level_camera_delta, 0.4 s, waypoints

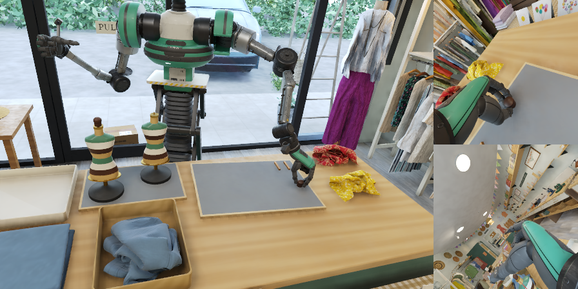R -529 221 1078, 79 -17 -59, -61 -22 -76, 72, tips 15 -12 123, 15 105 124, 6 44 75, -10 40 66, -22 39 59. L 379 666 962, 0 100 -2, -97 0 25, 9, tips 14 -31 124, 25 -61 126, 6 -49 124, -10 -43 56, -22 -42 51. Base. Camera 697, 3 48 88, 100 -7 0

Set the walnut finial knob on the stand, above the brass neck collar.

R500500500500500500499t500500500i500500501m500500500r500500500l500500501 L500469500500500500509t500506500i499494499m500490500r500500501l501500501 B500500500
